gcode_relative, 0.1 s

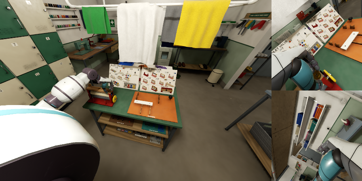R 396 -562 411, 91 39 15, 39 -92 3, 119, tips 21 -14 152, 30 130 154, 6 130 155. L 522 682 195, -1 0 -100, -100 -4 1, 32, tips 21 -31 153, 30 -84 155, 5 -84 155. Base. Head 37 39. Camera 133 52 749, 62 47 -63, 61 -79 0

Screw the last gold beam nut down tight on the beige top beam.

T2 G91 G1 X0.4 Y-0.4 Z0.0 A-0.1 B0.0 C9.3 S32.1
T2 M100 (thumb) -0.2 -1.0 -0.1
